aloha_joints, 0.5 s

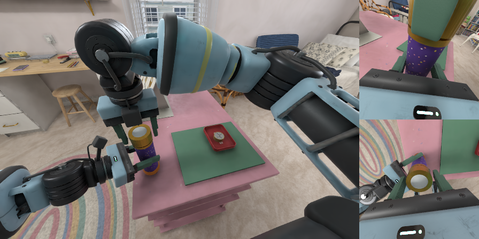R joints 137 8 -81 91 -80 101 -101, 476 26 186, 1 0 -100, 10 -100 0, 69. L joints -66 130 80 125 9 -8 64, 482 10 92, 33 -91 -25, -94 -33 -2, 54. Torso joints 250. Base. Head -15 42. Camera 242 -22 436, 72 -19 -67, -26 -97 0
[-1.148, 2.274, 1.399, 2.182, 0.156, -0.140, 1.115, 0.49, 2.394, 0.146, -1.408, 1.594, -1.388, 1.754, -1.762, 0.63, 0.250, 0.000, 0.000, 0.000, -0.262, 0.734]

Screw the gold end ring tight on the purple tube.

[-1.146, 2.273, 1.400, 2.184, 0.156, -0.140, 1.115, 0.41, 2.392, 0.142, -1.402, 1.590, -1.391, 1.763, -2.463, 0.18, 0.249, 0.000, 0.000, 0.000, -0.262, 0.734]
